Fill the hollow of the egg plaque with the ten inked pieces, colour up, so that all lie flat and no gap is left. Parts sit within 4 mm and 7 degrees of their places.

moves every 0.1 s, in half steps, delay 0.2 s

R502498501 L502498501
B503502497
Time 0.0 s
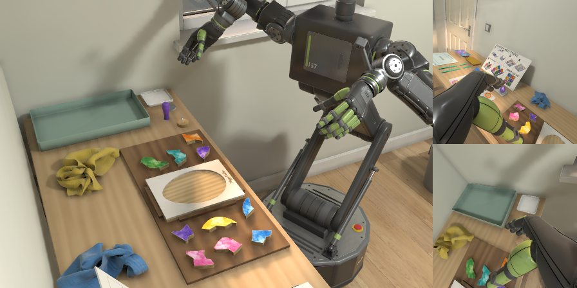C535 R475663609460564435446541574096t515488623i521606624m504606625r487607622l472604602e493622693 L561649495417556497509517598096t515512623i521394624m504394625r487393622l472396602e663674513

B511507491
B523515482
B534522473
B543527466
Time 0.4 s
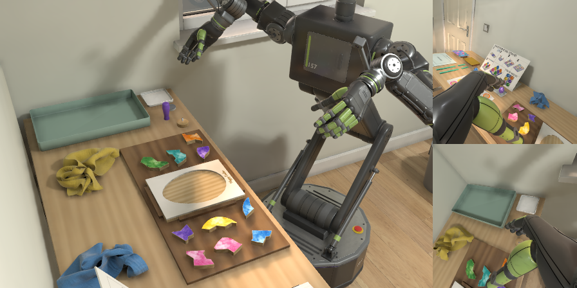C535 R475663609458564435448541574096t515488623i521606624m504606625r487607622l472604602e494622692 L558649494417556499510518598096t515512623i521394624m504394625r487393622l472396602e662674510

B549530461
B553532457
B554533456
B551532458
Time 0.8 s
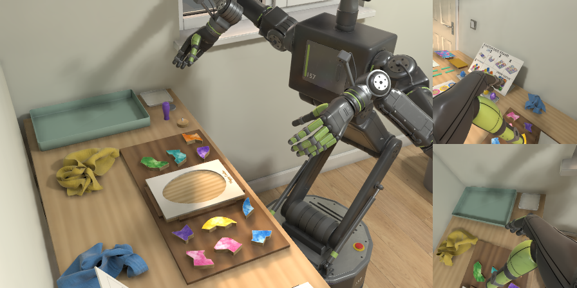C535 R469663599452564441456541580096t515488623i521606624m504606625r487607622l472604602e497622682 L540650476418556508520517596096t515512623i521394624m504394625r487393622l472396602e647674485

B547529462
B541525467
B533520474
B522514482
